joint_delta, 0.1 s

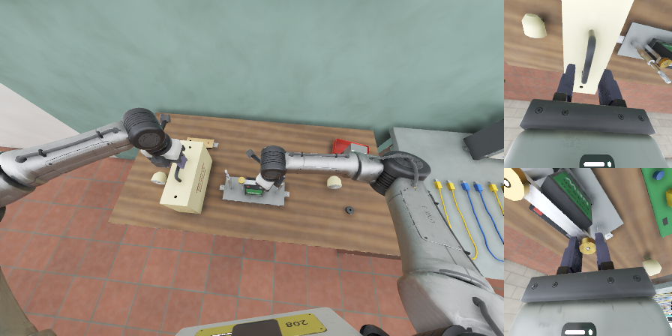R joints 64 32 -86 113 66 -90 34, 420 -91 134, 0 0 -100, 73 -69 0, 24. L joints 90 47 -100 110 87 -81 50, 491 217 240, 0 0 -100, -22 -98 0, 40. Torso joints 371. Base. Head -7 66. Camera 219 -7 737, 40 -5 -91, -11 -99 0

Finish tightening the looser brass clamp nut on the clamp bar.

R500500500499500500502510 B500500500
